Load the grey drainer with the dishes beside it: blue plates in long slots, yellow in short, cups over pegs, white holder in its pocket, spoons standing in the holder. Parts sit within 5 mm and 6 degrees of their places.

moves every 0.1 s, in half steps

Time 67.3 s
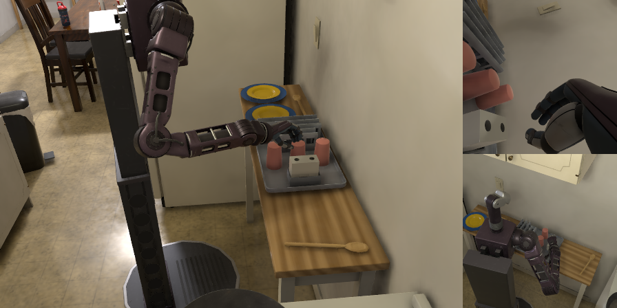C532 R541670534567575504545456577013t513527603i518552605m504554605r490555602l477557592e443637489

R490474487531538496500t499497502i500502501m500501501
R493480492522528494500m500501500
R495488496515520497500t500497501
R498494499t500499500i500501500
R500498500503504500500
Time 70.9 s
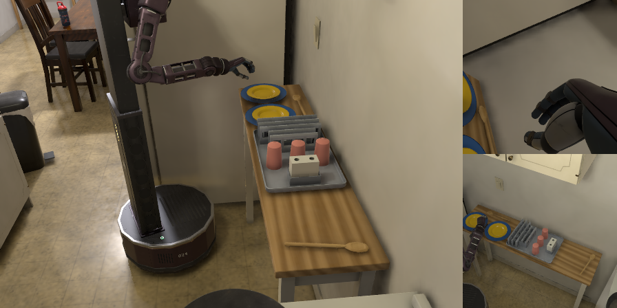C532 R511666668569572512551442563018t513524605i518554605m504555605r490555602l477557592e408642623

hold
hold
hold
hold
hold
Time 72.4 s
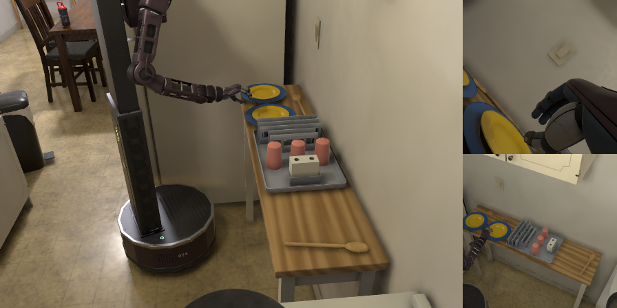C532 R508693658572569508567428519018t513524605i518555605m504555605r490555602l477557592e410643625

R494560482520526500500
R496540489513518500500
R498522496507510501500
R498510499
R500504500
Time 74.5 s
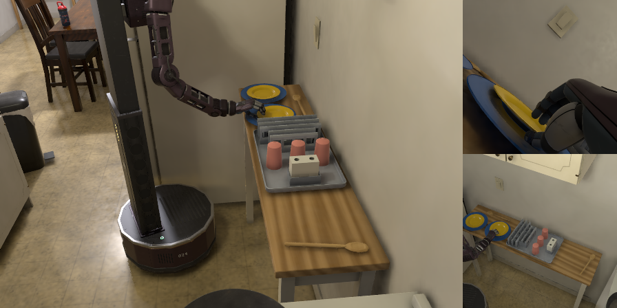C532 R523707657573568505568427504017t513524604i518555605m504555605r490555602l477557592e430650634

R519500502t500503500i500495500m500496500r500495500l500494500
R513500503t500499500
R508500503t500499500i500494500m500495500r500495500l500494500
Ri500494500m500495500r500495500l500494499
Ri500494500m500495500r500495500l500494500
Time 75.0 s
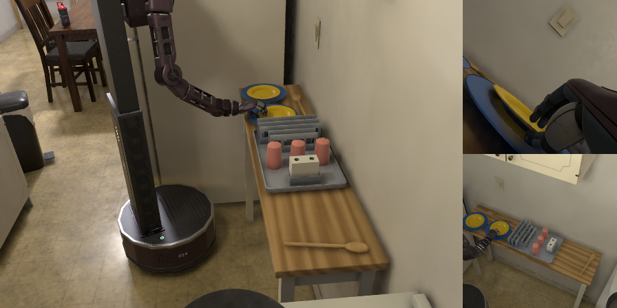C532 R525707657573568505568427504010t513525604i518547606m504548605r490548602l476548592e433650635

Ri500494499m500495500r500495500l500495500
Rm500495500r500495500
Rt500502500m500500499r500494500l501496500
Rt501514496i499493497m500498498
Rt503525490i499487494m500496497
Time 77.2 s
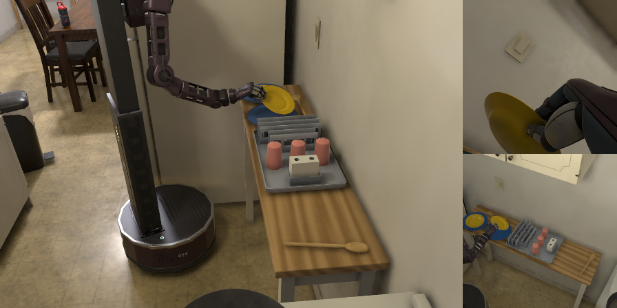C532 R526682654589544506545412486000t515532602i517543606m505542604r490540602l477541592e424649632

R513406431533518503500e455492490
R515416415539520508500e460494502
R515424405543520510500e471498508
R516436398544522512500e487498500
R517442394545522510500t499522489r501495497e503490477
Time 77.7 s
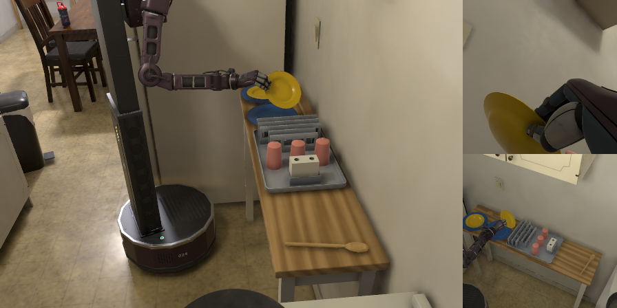C532 R529662633587549507545426450000t515532602i518543605m505542604r490540602l477541592e416647631

R517450394547524511500
R518456392549524512500
R520468394549524515500
R520478396547522514500e535448413
R517494400546522513500t498522490i498479489r501496498e534450427
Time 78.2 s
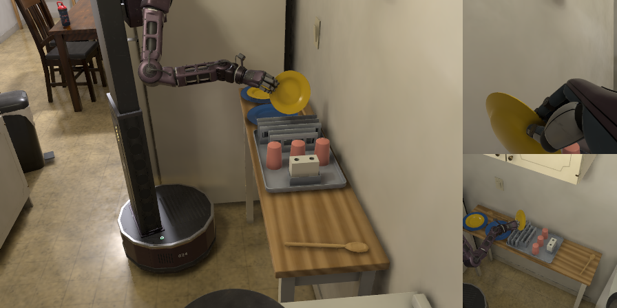C532 R534652606583555511539458418000t515532603i518543605m505542604r490539602l477541592e422638612

R514510410541522512500e530458445
R510518432533516510500
R507514455521512506500
R503508477510506503500
R502504491504504501500
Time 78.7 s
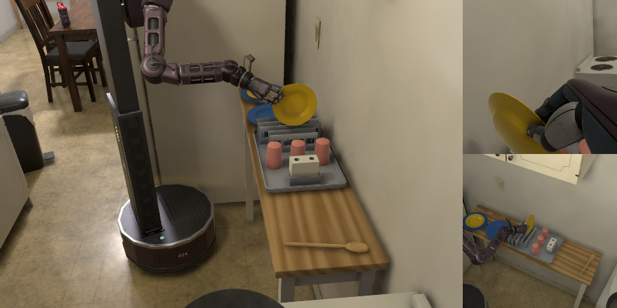C532 R537655590581557515530483406000t514532603i517543606m505542604r490539601l477541592e427631604

hold
hold
R499498502500500500500
hold
Rt497522489i498478488r500497499
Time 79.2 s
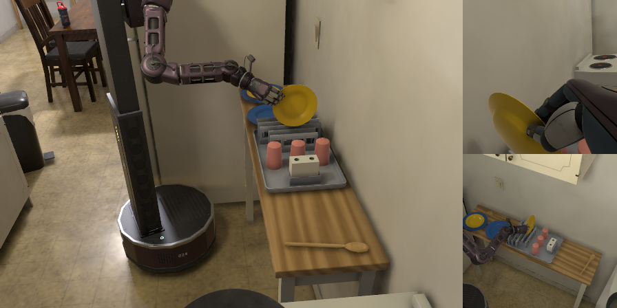C532 R537655589581557515530484406000t514532603i517543606m505542604r490539601l477541592e427631604

R499502504504498501500
R498508503510496500500
R498520503512496501500t498522490i498479489m499494496r501495498
R498534503509498502500
R498544503
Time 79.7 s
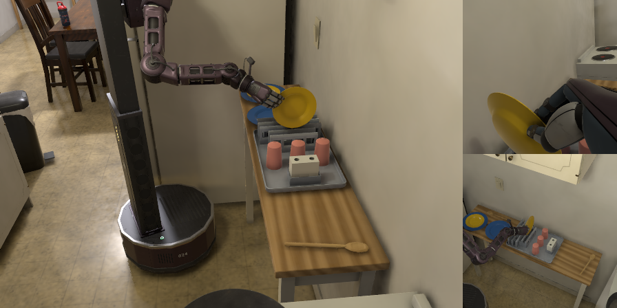C532 R537659589580557521532490406000t513531603i517543606m503541603r490539602l477541592e427631604

R498546499
R500546497i498479488m501496497
R499546494
R501544496e512514517
R500546497
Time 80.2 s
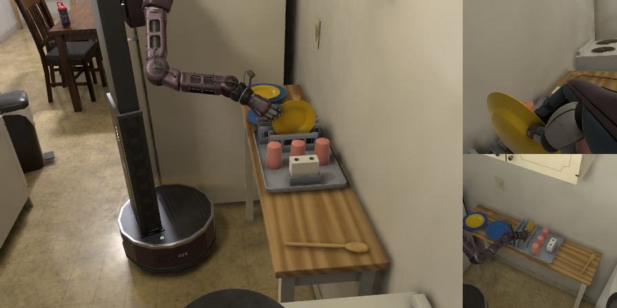C532 R536671588579557521532491406000t513531603i518542605m504541603r490539602l477541592e429636609

R500542500
R499536502
R500526503
R499522502
R499518502500500500500
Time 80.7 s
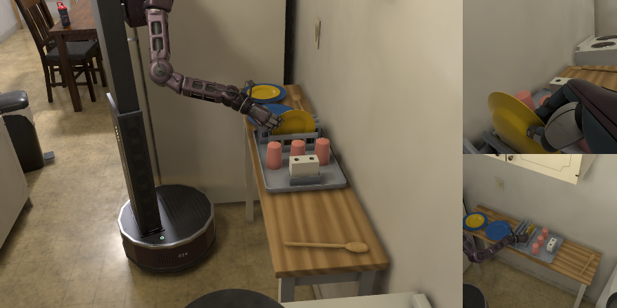C532 R537680588579557521532491406000t513531603i518542605m504541603r490538602l477541592e431640614

R499510502
R499504504t498512496i499489495m500498499r500498499
R500500510t501500500i500499500m500499500r500499500
R499498512t500498500i500502500m500502500r500502500l500502500
Rt500496500i500504500m500504500r500503500l500504500
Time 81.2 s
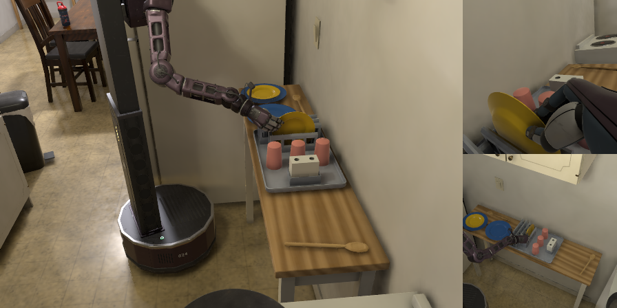C532 R536681588579557521532491406002t514530603i518545606m504543604r489540603l477541592e431641616

Ri500503499r500504500l500504500
Rt500498500r500502500l500503500
Rt500502500i500502499
Ri499501499
Ri499500499
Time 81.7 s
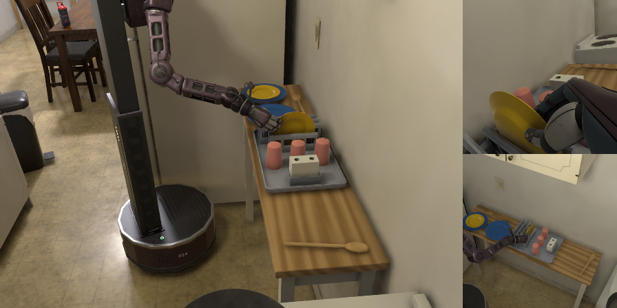C532 R536681589579557521532491406007t514528603i518549606m504546603r489543603l477545592e431641616

R492492501i500499499r501500499
R475480496
R459472501499498502500t499496500i500506500m500507500r500511500l500509500
R451470515495494504500t499496501i500507500m500509501r500512500l500508500
R453482544488488509500t499496501i500506500m500509501r500511500
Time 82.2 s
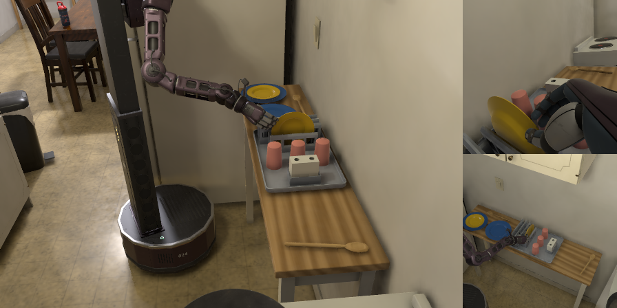C532 R531678589579558522533491406011t513527603i518552605m504550604r490549602l477550592e423638612

R467500578479482514500i500502500m500504501r500504500l500505500e464492497
R480516604474476518500i500499500m500500501e478500506
R484522612472474516500e487508513
R483524613471472515500e487512520
R482522618469470511500e489516524
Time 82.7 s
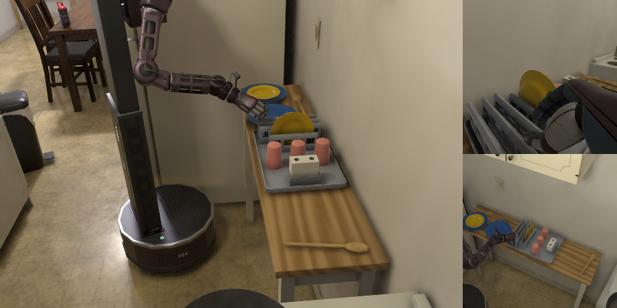C532 R522680612566572521553476418018t513524604i518555605m504555605r490556602l477556592e416639615

R482522618469468507500e491518528
R480522616471468505500e492518529
R481524615472468503500e493518532
R480524614472466501500e495518536
R481524615471464498500e494518541
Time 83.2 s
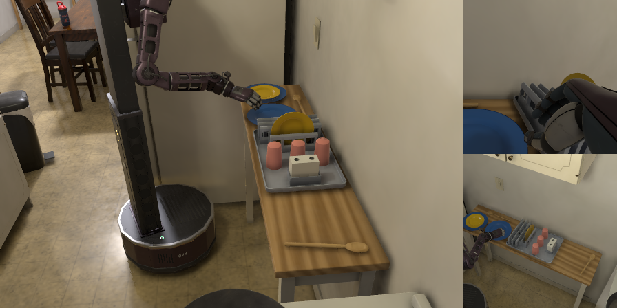C532 R517686641558580518573460444018t513524604i518555605m504555605r490556602l477556592e414644623

R480524614474464495500e493518545
R480524614473464492500e493520548
R479524615473462489500e494518546
R479526615475462486500e509512527
R479526615477460484500e520510520
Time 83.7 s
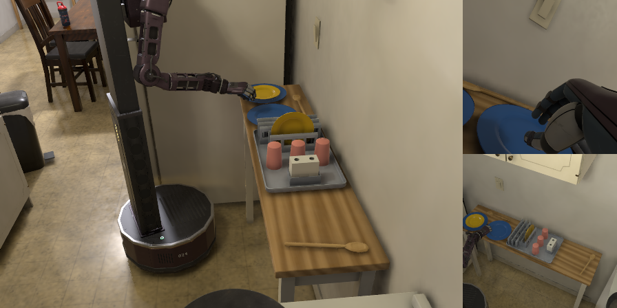C532 R512693669558579517581445480018t513524604i518555605m504555605r490556602l477556592e413648634

R478524610478460483500e526510515
R478524612479460478500e537512514
R480524606482460478500
R481524599484462478500
R486520580489468481500
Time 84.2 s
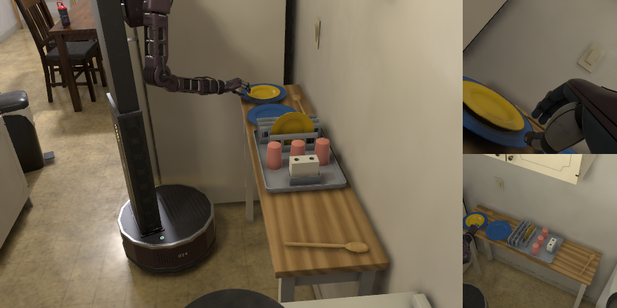C532 R507698694564573524572432514018t513524604i518555605m504555605r490556602l477556592e423651638

R489512557493478487500
R493508535493486492500
R495504519
R499500507498496499500
R500500503
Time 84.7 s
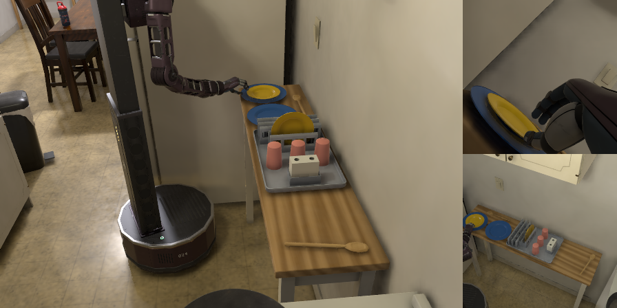C532 R505700705567569529563427528018t513524604i518555605m504555605r490556602l477556592e428651640

R502500501
hold
hold
R511508506
R523516510
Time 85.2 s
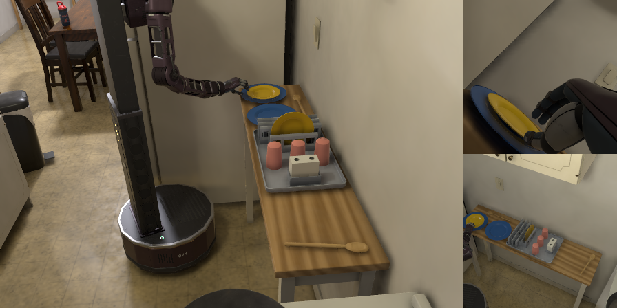C532 R506701705567568530562427528018t513524604i518555605m504555605r490556602l477556592e430651640

R529518512
R529516512
R526514512
R523512513
R521512512500500500500
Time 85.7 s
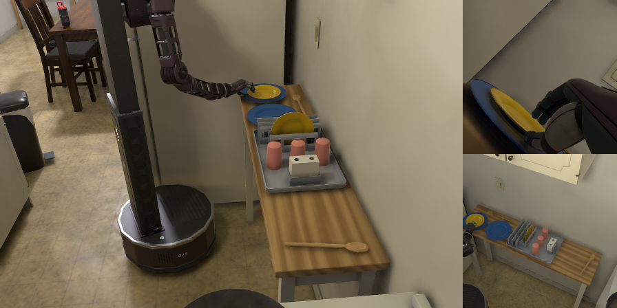C532 R513705708567568530562427528017t513525604i518555605m504555605r490556602l477556592e437652645

R520510510
R520510510
R520508510t500498500
R520506510
R520504510t500497501
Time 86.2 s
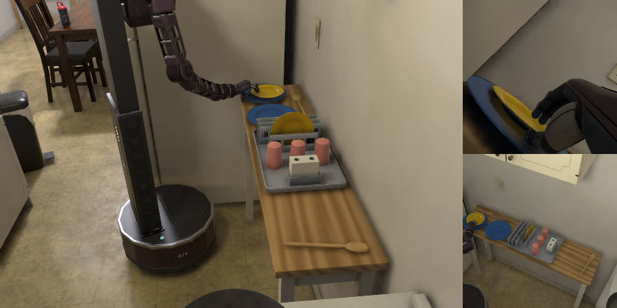C532 R518707710567568530563427528016t513526604i518555605m504555605r490556602l477556592e442652649

R520502510t500496501
R517502511
R509500507
R503500502
hold
Rt500505500i500496500m500495500r500495500l500494500
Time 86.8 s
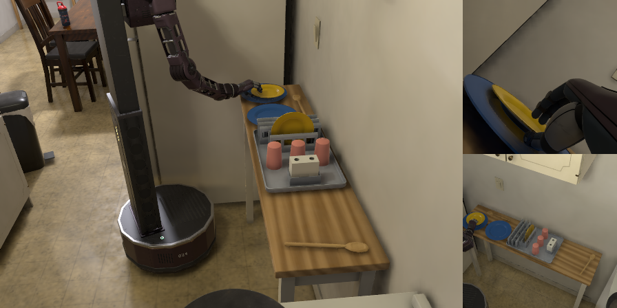C532 R521707712567568530563427528018t513523605i518554605m504554605r490555602l477556592e445652652

R500500503
Rt500506500i500496500m500495500r500495500l500494499
Rt500500499i500495500m500495500r500495500l500494499
Rt500499500m500495500r500495500l500494500
Ri500495500m500495500r500495500
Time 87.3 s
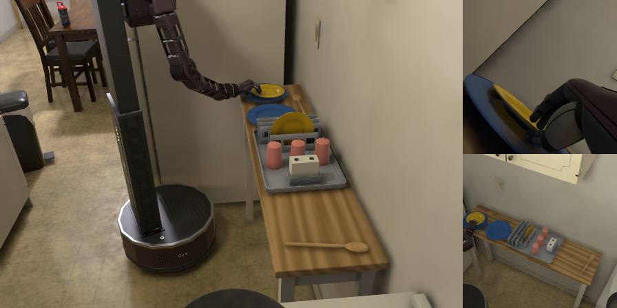C532 R521707712567568530562427528007t513526604i518547605m504546605r490547602l477546592e445652652

Ri500495500m500495500r500494500l500497500
Ri500495500
Rt501513496i499495498m500498498r500495500l500497500
Rt502525490i499491494m500495496
Rt504533484i499487492m500493495r501495497
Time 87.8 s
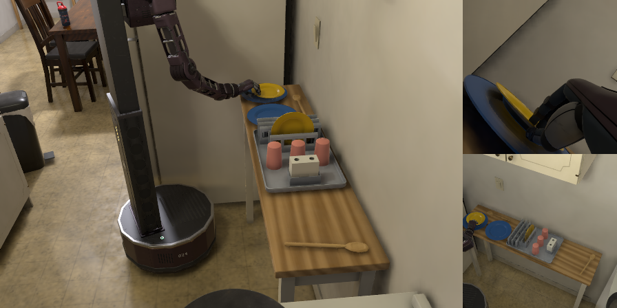C532 R521707712567568530562427528001t513530604i517544605m504544605r489543603l476542592e445652652

Rt503529486i499485492r501493496
Rm501491495
hold
hold
hold
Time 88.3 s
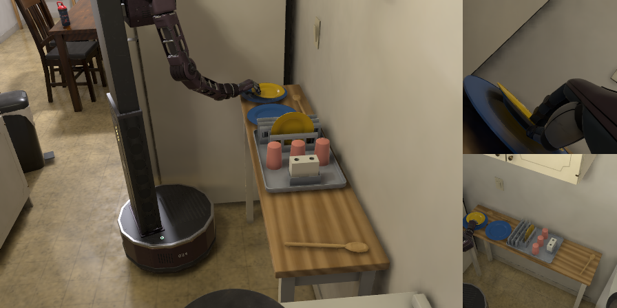C532 R521707712567568530562426528000t513531604i518544605m506543604r489543603l477542592e445652652

R500492500504500495500
R499480502508500486500
R497464500512502481500
R497452500514502478500
R498432499519506479500e483502486
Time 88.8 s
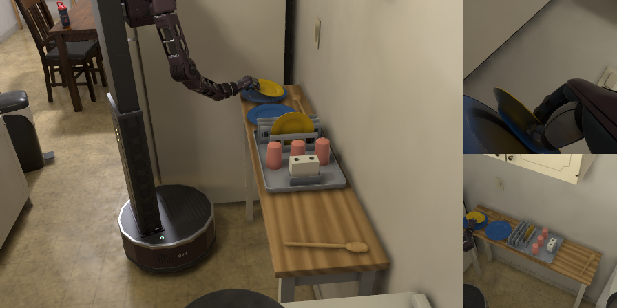C532 R521699712576555534551417521000t514532603i518544605m506543604r489540602l477542592e446652650

R498416496525510481500
R499410482528514487500t501524488i498482491r501495497
R502414461529516492500
R507424432528520499500t499522489i498480489
R510438409528522507500
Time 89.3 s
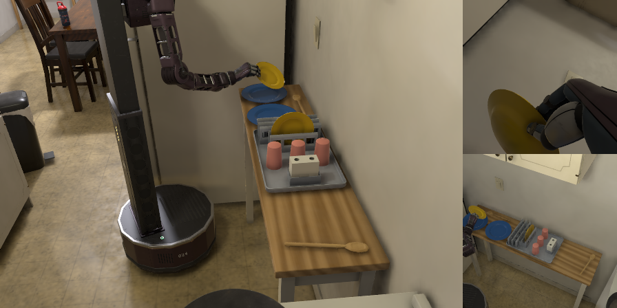C532 R522678702584542535547412493000t515534603i518546605m506543604r489539601l477542592e438651642

R511450395528522509500e458488447
R512454390529522512500
R512460390529524512500
R514464391529524512500
R515468390529524512500
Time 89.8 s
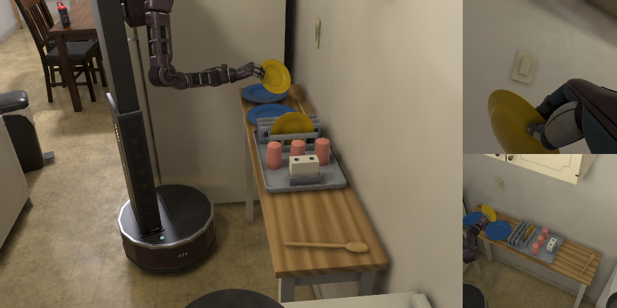C532 R526667673585544529552423463000t515534603i518546605m506543604r489539601l477542592e428648629

R514468387529524512500
R514470387527526514500t498522489r502495498
R513470389527526514500
R513472389527524514500
R514472387529524512500e496472454
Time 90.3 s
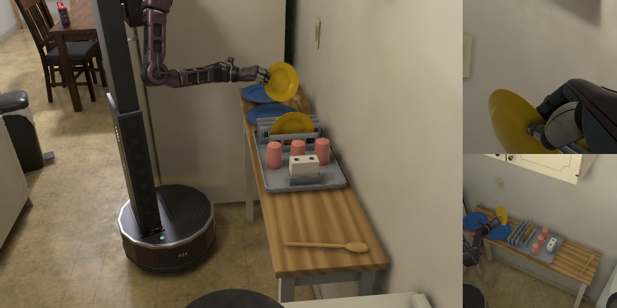C532 R530660644585548523550442435000t515534603i518546605m506543604r491539602l477542592e423643619

R514474387530524513500e504468450
R514476387529526515500e508464448
R514480384529526515500e511460447
R514482384529526515500t497521489m499492495r500496498e515456448
R514488387529524515500e515454451
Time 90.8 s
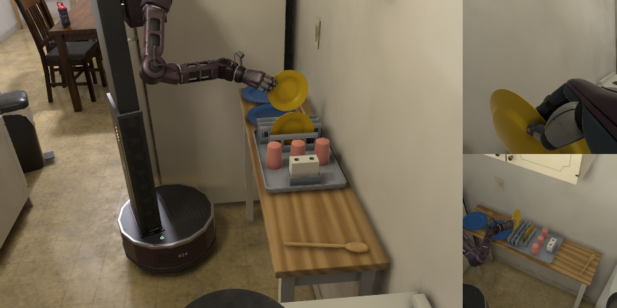C532 R533655615582554518540468414000t515533603i518545605m506542604r490539602l477542592e425633606

R512494393527524514500e519456456
R511498415523520510500e516464467
R508498441515514507500
R505498468508508503500
R501498486t497523489m498491495r501495497
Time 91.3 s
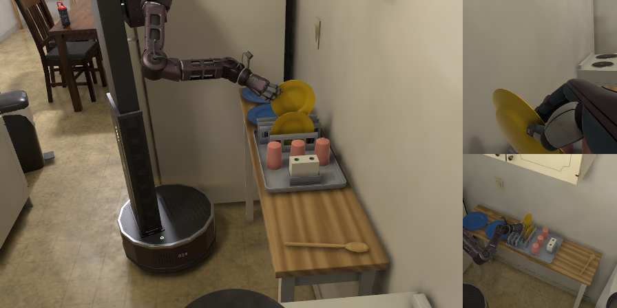C532 R536655598581557516530484406000t515533603i518545605m507542604r490539601l477542592e428625599

hold
hold
hold
R499508504502494501500
R498516506504486501500
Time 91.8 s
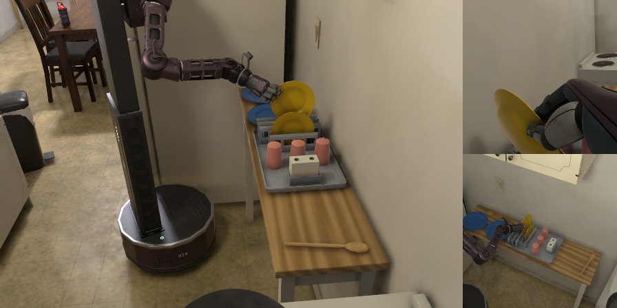C532 R536656598580557519533484407000t514532603i518544605m507541604r490538601l477542592e428625598

R498528506506484499500
R499538504506488499500
R500546503
R500548500e505522519
R500548497
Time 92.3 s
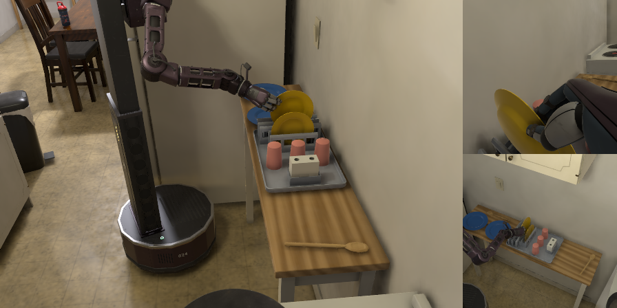C532 R535666598579556526539487409000t514532603i518544605m507541604r490538601l477542592e427628601

R501546493
R499548494
R500546497
R499542502
R500534503
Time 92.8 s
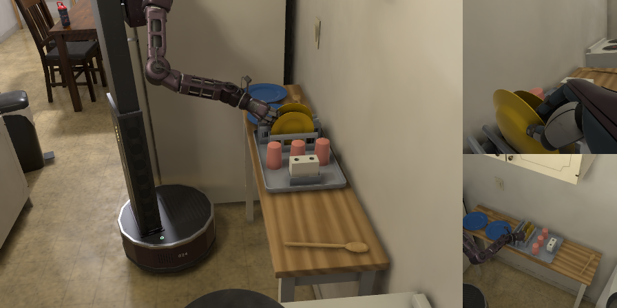C532 R535677597579556526539487409000t514532603i518544605m507541604r490538601l477542592e428635609

R500526503t496524488
R499522502
R499514502
R500508503t498518492i499486493r501497499
R501502506t498506498i500495498m499498499r500499500
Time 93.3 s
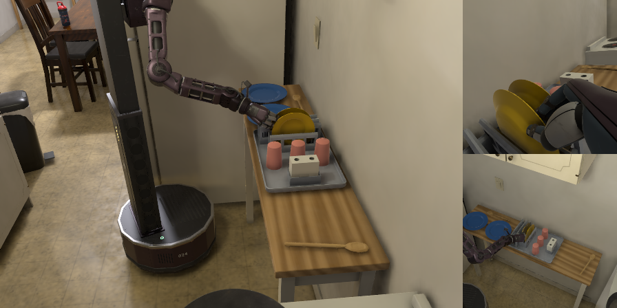C532 R535682597579556526539487409000t514532603i516544605m506541604r490538601l477542592e429639613

R500502510t500499500i501501500m500501500r500501500l500501500
Rt500497500i501503500m501503500r500503499l500503500
R501500508t500496500i500503500m501503500l500504500
Rr500502500
Rt499499500i500503500m500504500r500504500l500506500
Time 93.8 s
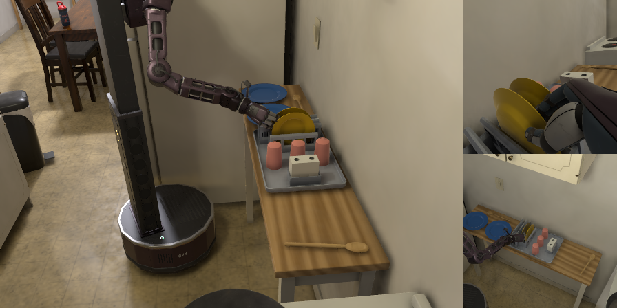C532 R535682598579556525539487409007t514528603i518549605m507546605r490542601l477546592e429639614

Rr500505500
R493492499m500504499r500506500l500504500
R478482493t500501500r500503500l500502500e477482474
R461472492497498500500t500497500i499504499m500507500r500508501l500506500e461472465
R450468499493496502500t499496501i499505499m499505501l500506500e452468468
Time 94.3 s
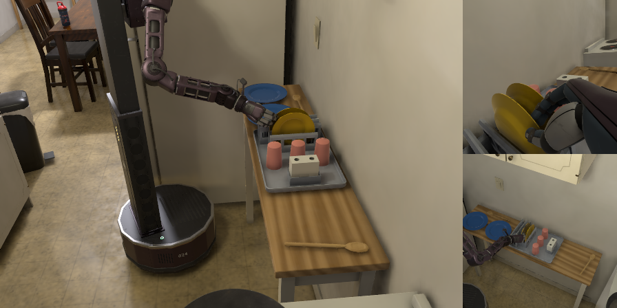C532 R530678597578557525539486409013t514527603i518553605m507552604r490551601l477553592e425636610

R451472518484492508500i500503500m498504501r500506501l500505500
R461484543473488512500m498501501
R471498566463484515500
R472510582456480514500m498500500e485502503
R468520587452476513500e484508511
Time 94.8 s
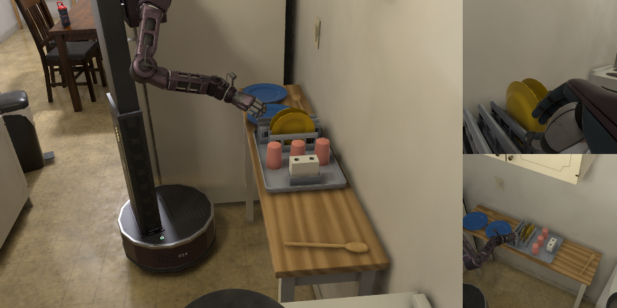C532 R520677610569570516553467422018t513524604i518555605m504554605r490555602l476556592e416632607

R466528590451472510500m499500500e484514521
R467532588452470506500e481520531
R466536590456468501500e480522535
R465540587457466497500e481522534
R464542586458462495500e485518529
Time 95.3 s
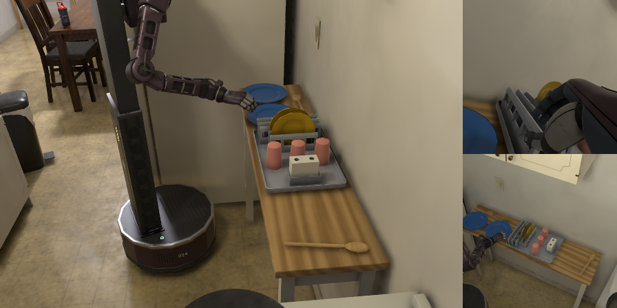C532 R511686631565576504570443457018t513524604i518555605m503554605r490555602l476556592e411637614

R465546584461460492500e494514521
R465552584463458489500e511510511
R467556578470460487500
R472554569475462486500
R478546554481468488500
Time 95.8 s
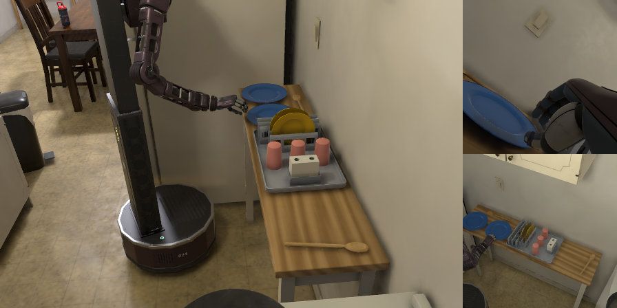C532 R503699649571570507570429498018t513524604i518555605m503554605r490555602l476556592e414640618

R485532539486476492500
R491518521492486497500
R496510512496494499500
hold
hold
